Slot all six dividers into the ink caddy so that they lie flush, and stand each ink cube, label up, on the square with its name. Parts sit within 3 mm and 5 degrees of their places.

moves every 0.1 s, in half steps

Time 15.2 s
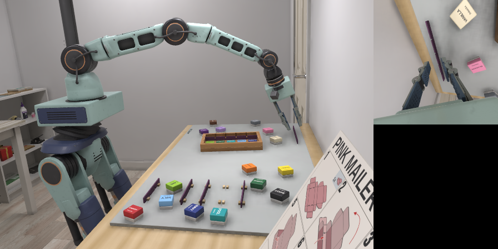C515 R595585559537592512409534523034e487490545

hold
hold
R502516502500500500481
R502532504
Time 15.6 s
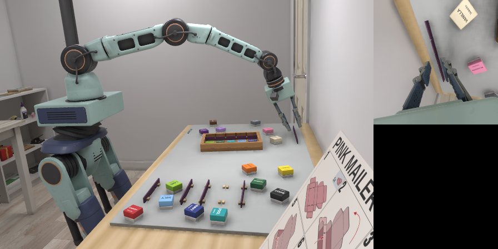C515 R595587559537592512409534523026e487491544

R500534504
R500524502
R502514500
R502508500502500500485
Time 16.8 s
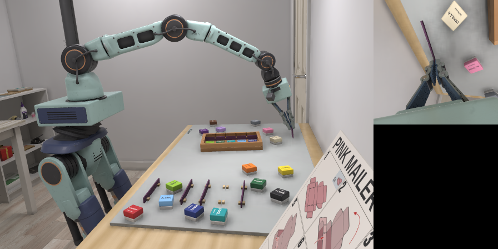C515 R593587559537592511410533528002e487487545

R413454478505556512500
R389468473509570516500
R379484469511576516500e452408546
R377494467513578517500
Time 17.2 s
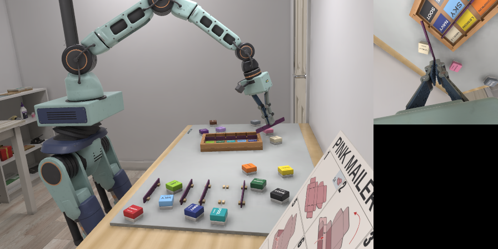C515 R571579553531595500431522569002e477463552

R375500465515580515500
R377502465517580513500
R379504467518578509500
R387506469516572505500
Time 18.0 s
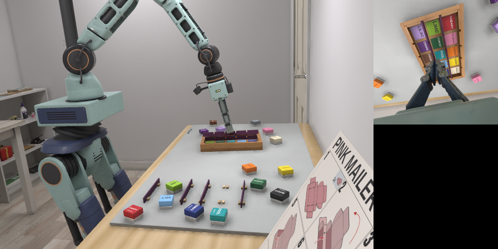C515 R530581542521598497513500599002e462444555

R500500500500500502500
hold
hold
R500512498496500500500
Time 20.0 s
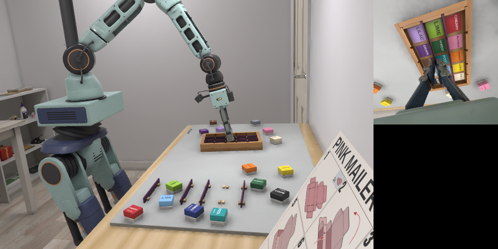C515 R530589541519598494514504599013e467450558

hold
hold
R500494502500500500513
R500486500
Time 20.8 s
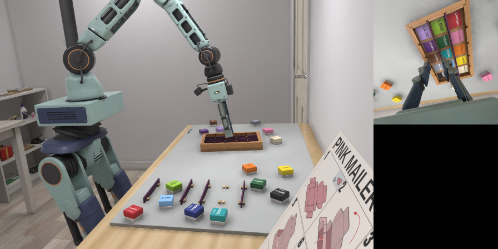C515 R528581535518598494525501597034e463446557

R470480403510546502500
R463492384512556505500e502496454
R461498380512560505500
R463500378510562504500
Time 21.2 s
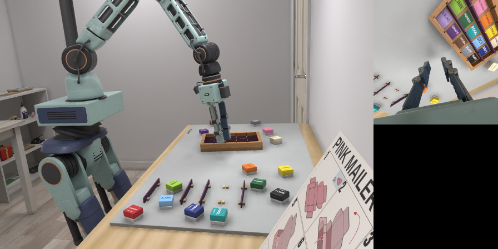C515 R521579510513599496562495578034e463444546

R461500376508562504500
R459500374508562506500
R461500378508560506500
R461502380508560504500
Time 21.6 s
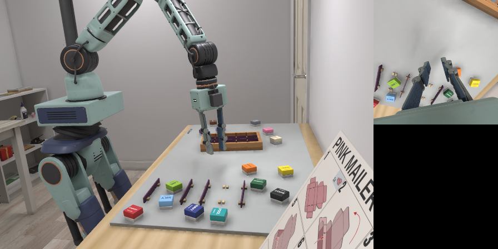C515 R513579486508600498589494546034e466448534

R461502378506560504500
R461502376504562506500
R463510380504560506500
R465522388502556506500
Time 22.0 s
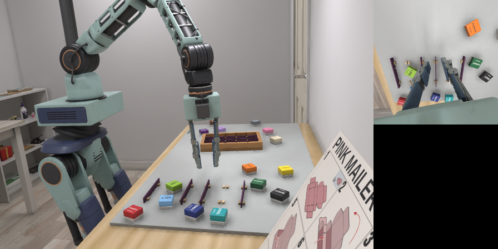C515 R504581457502600500600498495034e470457521

R470530411500544506500e520560451
R480536443500530502500e515550467
R491530472500516500500e509532480
R497514488e502512492
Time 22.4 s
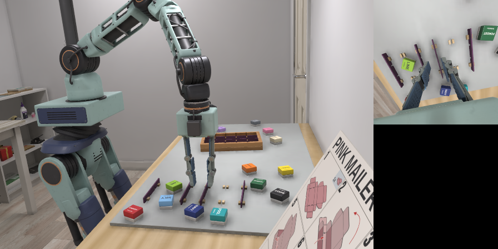C515 R500588446500600501597500475034e473468512

R500502498498500500500
hold
hold
R506508498498500500481
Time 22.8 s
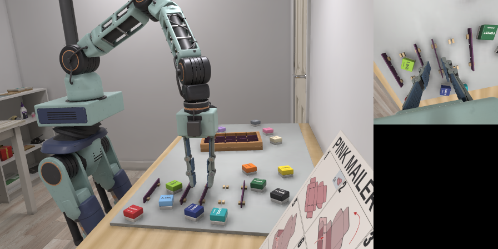C515 R500588445500600500597500476034e473468512

R512516499
R510520500
R504520500500498500500
R500518500
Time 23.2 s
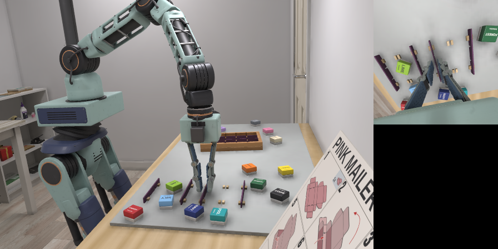C515 R502592445500600500597500476015e474471511

R500516500
R500512500
R500506500500500500485
hold
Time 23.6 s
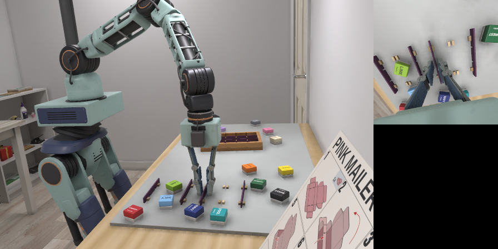C515 R502594445500600500597500476014e474473511

hold
hold
hold
hold
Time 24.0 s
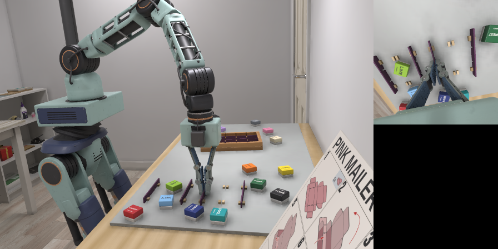C515 R502594445500600500597500476002e474473511

R500498500
R502486502
R504470506
R513458529
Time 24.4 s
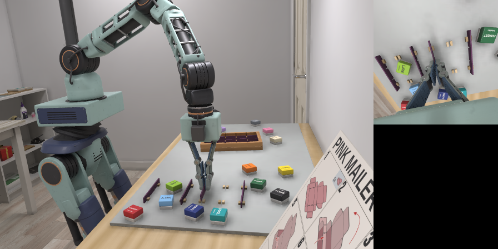C515 R503590447500600499597500476002e474471512

R524456555
R539464582500498502500
R546476600500496502500
R551488610500496500500
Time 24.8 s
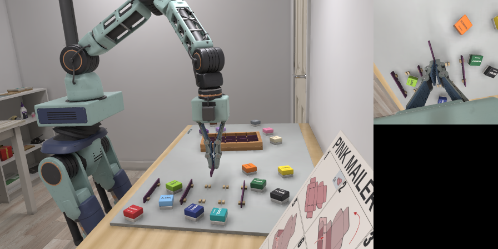C515 R511583466500600499598500478002e474463525

R553496614500496500500
R551500612500496500500e509496576
R551502612502496500500
R553502616502496500500
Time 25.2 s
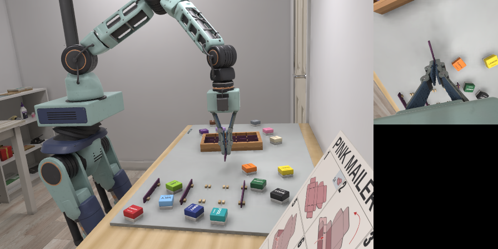C515 R523583491500600499598500481002e476461542

R553502614502496500500
R553502614502496500500
R553500612500496500500
R553500614500496500500
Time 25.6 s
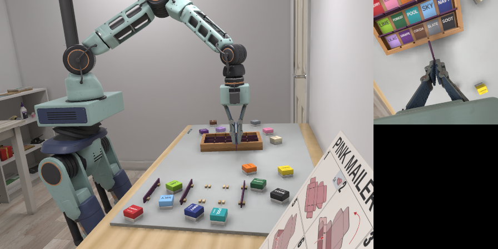C515 R533583513499600499599501484002e476462556

R551502614500496498500e499518562
R551504610e502524558
R546506600502498500500e502528548
R537508578502496500500e503526532
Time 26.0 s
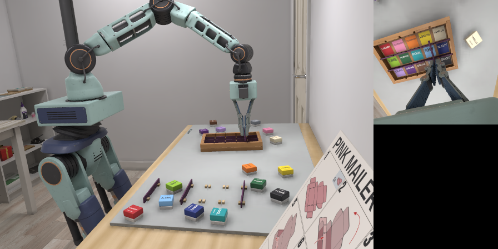C515 R545584539499600499599501486002e477468569

R524512551e503518516
R511508526
hold
hold
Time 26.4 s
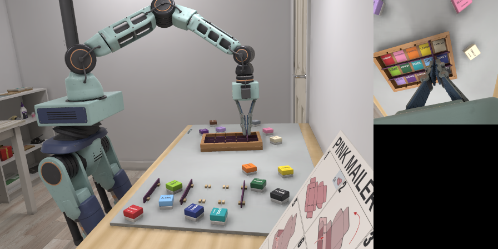C515 R547585544499600500599500487002e477471571

hold
hold
hold
R502504500
R504506500502500500500
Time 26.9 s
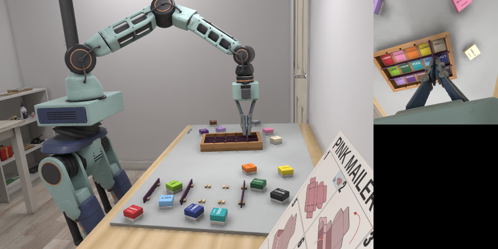C515 R547585544500600500599500487002e477471571

R502510498
R500512498
R500514500
R500518502
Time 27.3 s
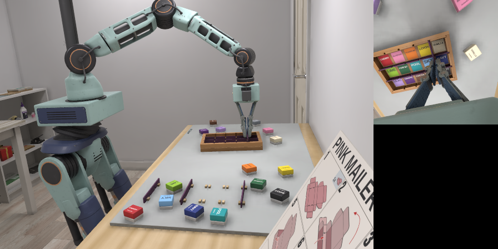C515 R547588544499600500599501487002e478472570

R500524500
R500518500
R500508500
hold
R500502500
hold
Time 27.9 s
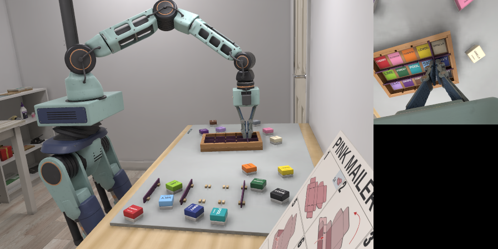C515 R547591544500600501599500487002e479474570

R500502500500500500510
R500502500500500500507
hold
hold
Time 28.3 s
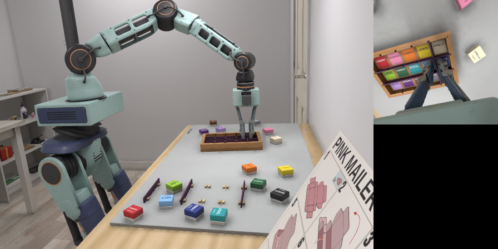C515 R547591544500600501599500487013e479474570

R500498500500500500513
R500492500
R500482498500502500520
R500468496
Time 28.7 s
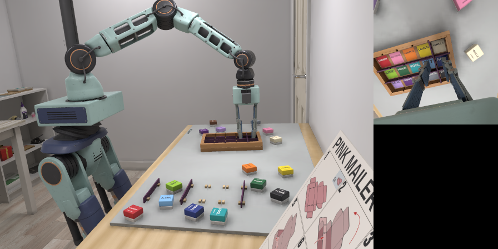C515 R547588544500600501599500486034e478473570

R498458490
R490460460
R483468425500502500500
R476480397
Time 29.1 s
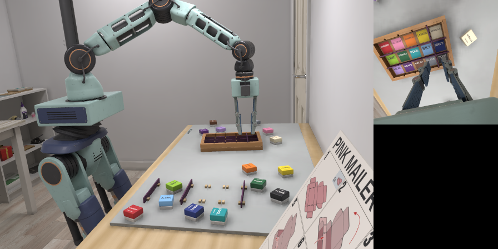C515 R545580533500600501599500485034e477467566

R475490385500504500500e506490446
R473496379e510500442
R473500381500504502500
R473502381500504502500
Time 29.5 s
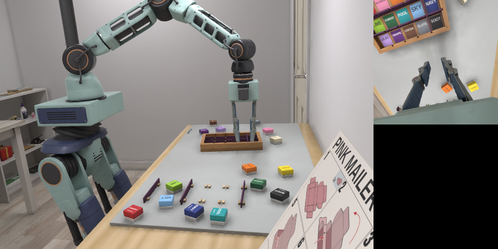C515 R539579506499600501598501482034e478466553

R473502381500504500500
R473500381
R471500381498504500500
R473500383498504500500
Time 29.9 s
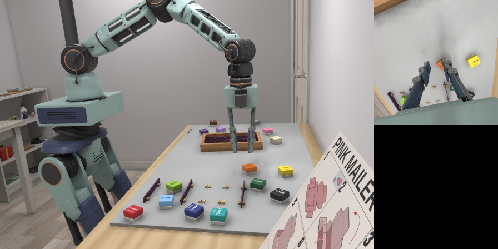C515 R533580480500600501598501480034e479468536

R473500381498504500500
R473504377498504500500e499534424
R475508383500504498500e495538424
R475518391500504498500
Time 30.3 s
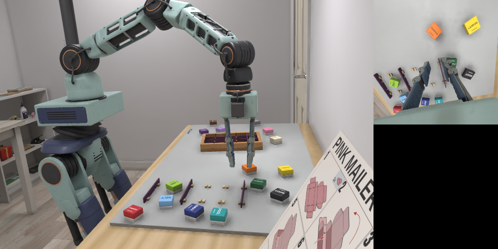C515 R527581453500600501597500477034e479475519

R476526401
R485534431498502500500
R492534460
R497520484
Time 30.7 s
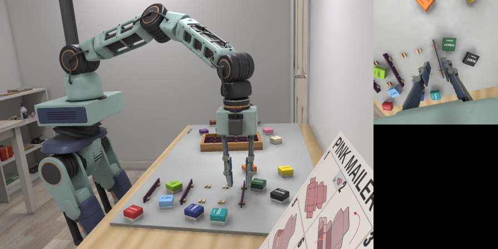C515 R524588440500600501597500476034e477485506

R500506494
hold
hold
R506506500500500500482
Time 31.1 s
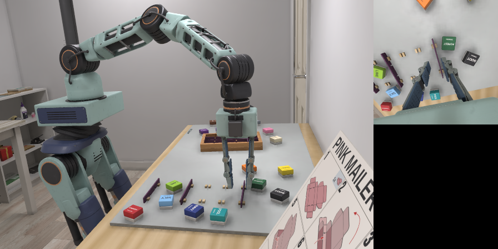C515 R525588440500600500597500476034e477486505

R512514501
R512520501
R506522500
R502518498
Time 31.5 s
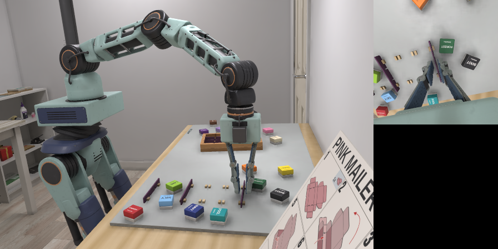C515 R527592440500600500597500476016e477490504

R500514498
R500510500
R500508500500500500484
hold
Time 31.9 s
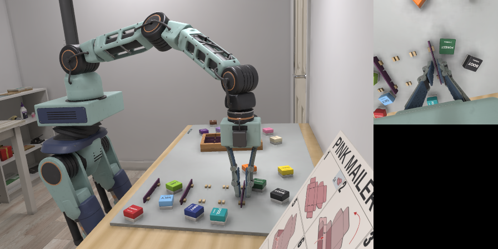C515 R526594440500600500597500476009e477491504

hold
hold
hold
hold
R500498500
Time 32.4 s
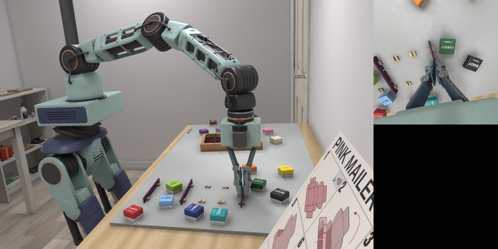C515 R526594440500600500597500476002e477492504

R500486502
R502470508
R503458528
R506454556500498500500
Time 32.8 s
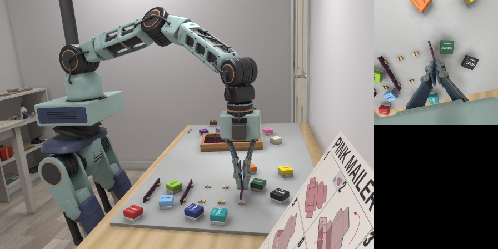C515 R527589442500600500597500476002e477486507

R510460589
R511472611500496502500e512442591
R513488619500496502500e510454595
R513496623500496502500e504460588
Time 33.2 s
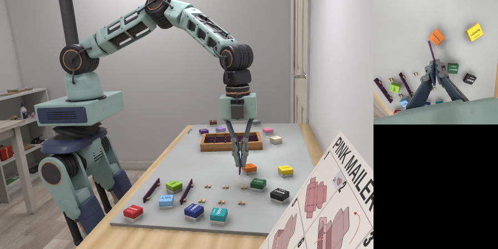C515 R529582465501600500598499478002e480473525

R513500623502496502500e498466582
R513500625502496500500e495470580
R513500623500496500500
R515500623
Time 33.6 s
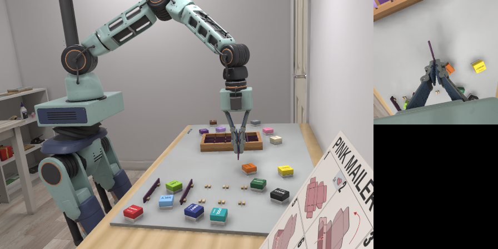C515 R532582492501600500598499481002e478465543

R515500623502496500500
R513500625
R511500621500496502500
R513500625500496502500
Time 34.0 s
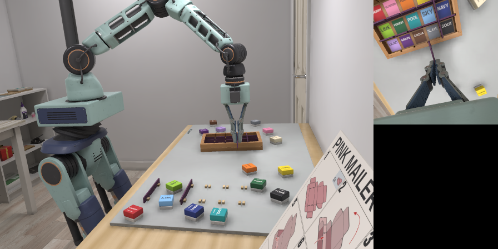C515 R534582519500600500599500484002e475462559

R513502619502496500500e485500569
R512504605e485504561
R508510584500498500500e490508544
R508512556500498500500e495508526
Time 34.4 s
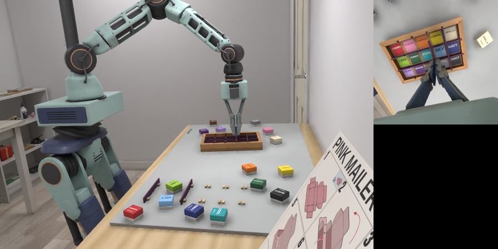C515 R537583542500600499599500486002e472463572

R505506528
R502502508
hold
hold
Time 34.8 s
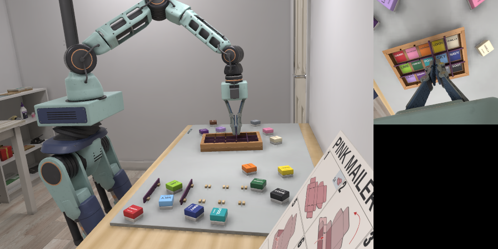C515 R537584546500600500599500486002e472463574

R498508498504500500500
R498516498508500498500
R498518498
R500514498502500500500
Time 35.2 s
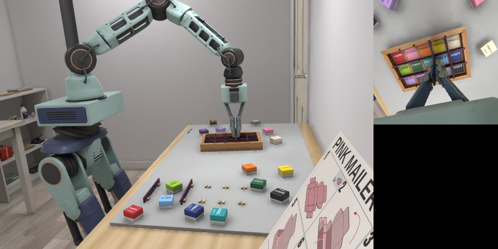C515 R537587545501600504599500486002e473464571

R500514500
R500518500
R500518500
R500516500
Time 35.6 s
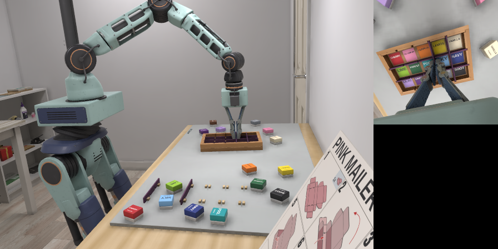C515 R537590545500600504599500486002e475466571

hold
hold
R498508500
hold
hold
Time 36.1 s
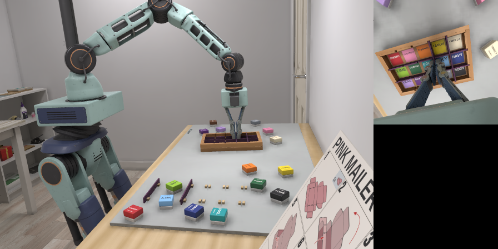C515 R537591545501600503599500486002e475466572

R500500500
R500492500
R500480498
R498472498
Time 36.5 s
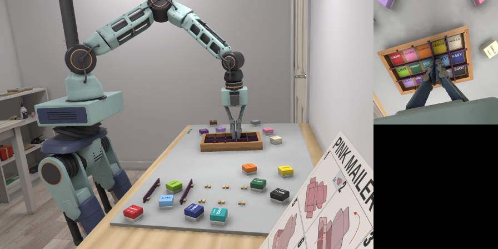C515 R537589545500600504599500486002e474465571

R500482500
R500494500
hold
hold
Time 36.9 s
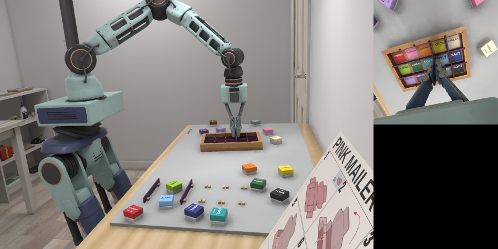C515 R537586545500600504599500486002e473464571

R502494500496498500500
R502488502494498500500
R502488502494500500500
hold
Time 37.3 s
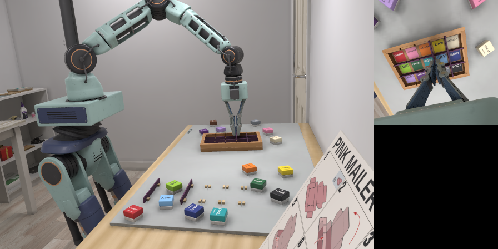C515 R537585545500600501599500487002e472463573

R500500500
hold
hold
R500508500
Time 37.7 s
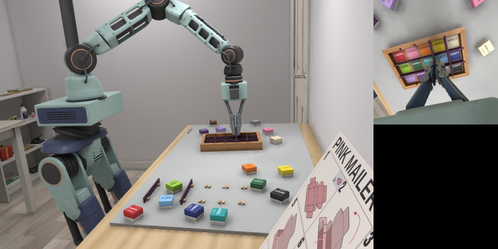C515 R537585545500600500599500487002e472463573

R498514500502500502500
R498514500
R500512500500500500500
R500514500
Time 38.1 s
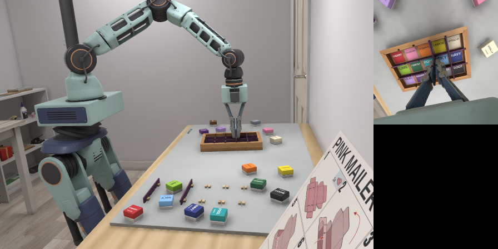C515 R537588545500600501599500487002e473465573

R500518502
R500518500
R500516500
R498510500
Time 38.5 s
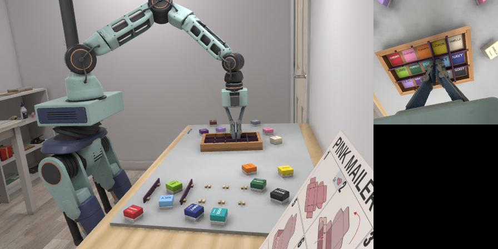C515 R537591546500600501599500487002e475467573

hold
hold
R500504500500500500510
R500504500500500500507
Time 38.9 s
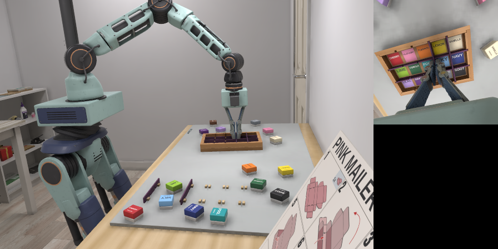C515 R537591546500600501599500487005e475467573

hold
hold
R498500500500500502513
R498490500
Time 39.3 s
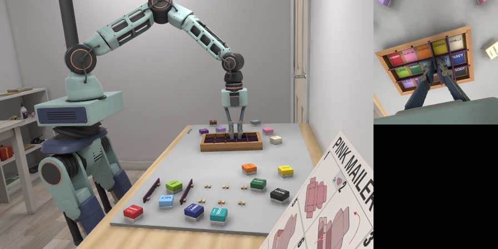C515 R537591545499600501599501487015e475467573

R500476500500500500521
R498460498
R489456478
R474460445500502500500
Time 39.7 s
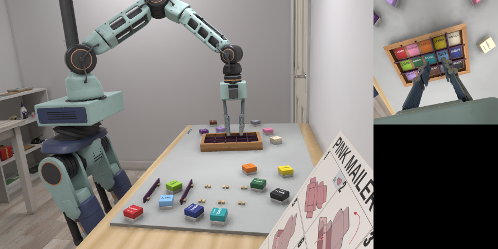C515 R535583542500600501599500487034e472462572

R460470416500504500500e489466468
R448482398500504500500e494472456
R443494389
R443500387500504502500
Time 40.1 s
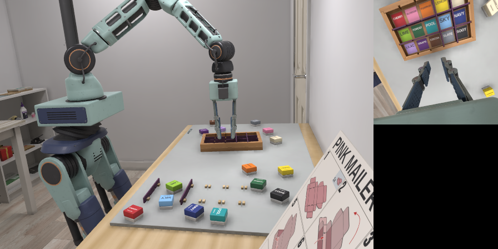C515 R525580523500600501599500485034e470455562

R445500390
R443500389498504502500
R445498390498504500500
R443500387500504500500e501498436
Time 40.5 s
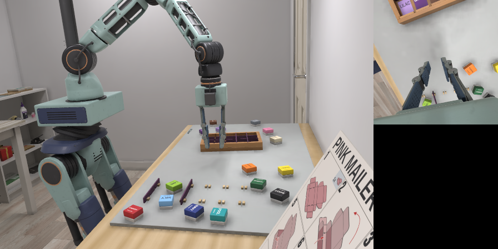C515 R512579495500600501598500481034e470452547

R443500389500504502500
R443500389498504502500
R445502390498504500500
R445504390500504500500
